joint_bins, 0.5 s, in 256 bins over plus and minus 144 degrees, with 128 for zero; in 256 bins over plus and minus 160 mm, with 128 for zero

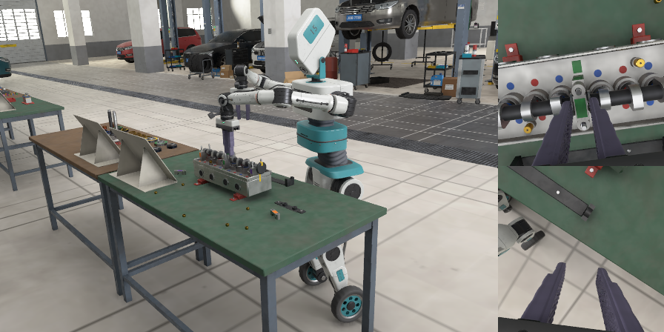R joints 108 74 -82 120 107 -109 4, 346 -334 271, 0 -1 -100, 71 -71 0, 44. L joints 104 1 -105 59 109 -84 76, 538 -12 177, 0 0 -100, 34 -94 0, 24. Torso joints 387. Base. Camera 1127 1973 763, -31 -90 -30, -94 34 -5

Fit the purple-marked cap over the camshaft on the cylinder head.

128 128 128 128 128 128 128 87 133 129 132 127 129 122 123 49 128 128 128 128
